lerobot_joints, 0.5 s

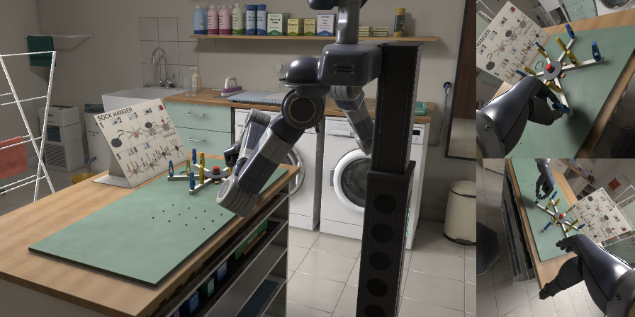R joints 106 43 -50 111 86 -116 -53, 270 -402 172, 0 0 -100, 71 71 0, 96, tips 15 -12 123, 21 106 124, 4 106 125, -13 107 122, -28 104 102. L joints 13 35 -73 111 12 -90 40, 386 -57 86, -1 1 -100, -88 48 1, 2, tips 15 -34 125, 16 -57 125, 6 -45 63, -10 -43 56, -22 -42 51. Torso joints 614. Base. Camera -257 1280 603, 42 -86 -30, -90 -44 -1
{"right_j1.pos": 106.4, "right_j2.pos": 43.3, "right_j3.pos": -49.8, "right_j4.pos": 111.1, "right_j5.pos": 85.9, "right_j6.pos": -115.6, "right_j7.pos": -52.9, "right_grip.pos": 100, "right_thumb_x.pos": 14.9, "right_thumb_y.pos": -12.0, "right_thumb_z.pos": 123.1, "right_index_x.pos": 21.1, "right_index_y.pos": 105.7, "right_index_z.pos": 124.2, "right_middle_x.pos": 4.0, "right_middle_y.pos": 106.3, "right_middle_z.pos": 125.3, "right_ring_x.pos": -12.5, "right_ring_y.pos": 106.7, "right_ring_z.pos": 121.6, "right_little_x.pos": -28.1, "right_little_y.pos": 104.4, "right_little_z.pos": 102.2, "left_j1.pos": 12.9, "left_j2.pos": 35.0, "left_j3.pos": -72.5, "left_j4.pos": 110.7, "left_j5.pos": 12.1, "left_j6.pos": -89.8, "left_j7.pos": 40.4, "left_grip.pos": 2, "left_thumb_x.pos": 15.3, "left_thumb_y.pos": -33.6, "left_thumb_z.pos": 124.6, "left_index_x.pos": 15.9, "left_index_y.pos": -56.9, "left_index_z.pos": 125.4, "left_middle_x.pos": 6.5, "left_middle_y.pos": -44.9, "left_middle_z.pos": 62.9, "left_ring_x.pos": -10.4, "left_ring_y.pos": -42.6, "left_ring_z.pos": 56.0, "left_little_x.pos": -22.1, "left_little_y.pos": -41.8, "left_little_z.pos": 51.1, "t1.pos": 614.1, "forward.pos": 0.0, "left.pos": 0.0, "turn_left.pos": 0.0}

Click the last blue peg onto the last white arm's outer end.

{"right_j1.pos": 106.3, "right_j2.pos": 43.3, "right_j3.pos": -49.9, "right_j4.pos": 111.0, "right_j5.pos": 85.9, "right_j6.pos": -115.6, "right_j7.pos": -52.9, "right_grip.pos": 100, "right_thumb_x.pos": 14.9, "right_thumb_y.pos": -12.0, "right_thumb_z.pos": 123.1, "right_index_x.pos": 21.1, "right_index_y.pos": 105.6, "right_index_z.pos": 124.2, "right_middle_x.pos": 3.9, "right_middle_y.pos": 106.3, "right_middle_z.pos": 125.3, "right_ring_x.pos": -12.6, "right_ring_y.pos": 106.7, "right_ring_z.pos": 121.6, "right_little_x.pos": -28.2, "right_little_y.pos": 104.3, "right_little_z.pos": 102.2, "left_j1.pos": 12.9, "left_j2.pos": 34.8, "left_j3.pos": -72.7, "left_j4.pos": 110.4, "left_j5.pos": 11.8, "left_j6.pos": -89.4, "left_j7.pos": 40.4, "left_grip.pos": 4, "left_thumb_x.pos": 15.3, "left_thumb_y.pos": -32.1, "left_thumb_z.pos": 124.5, "left_index_x.pos": 16.1, "left_index_y.pos": -57.9, "left_index_z.pos": 125.3, "left_middle_x.pos": 6.4, "left_middle_y.pos": -44.9, "left_middle_z.pos": 63.4, "left_ring_x.pos": -10.7, "left_ring_y.pos": -42.9, "left_ring_z.pos": 56.6, "left_little_x.pos": -21.7, "left_little_y.pos": -41.8, "left_little_z.pos": 51.1, "t1.pos": 614.0, "forward.pos": 0.0, "left.pos": 0.0, "turn_left.pos": 0.0}
